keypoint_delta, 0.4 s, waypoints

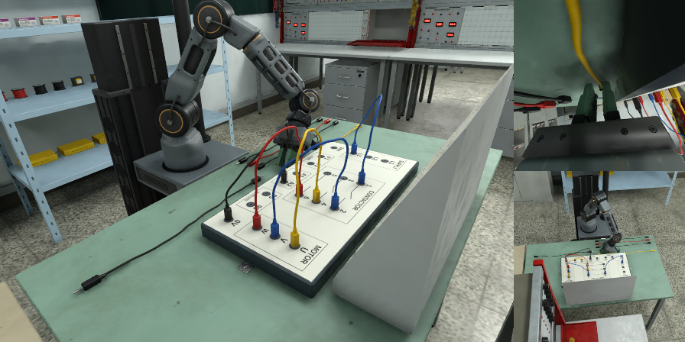R 61 408 824, -34 76 -55, 75 -14 -65, 13. Base. Camera 431, -2 46 89, 100 5 0

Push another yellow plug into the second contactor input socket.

R502489515479488499492487487 B500500500
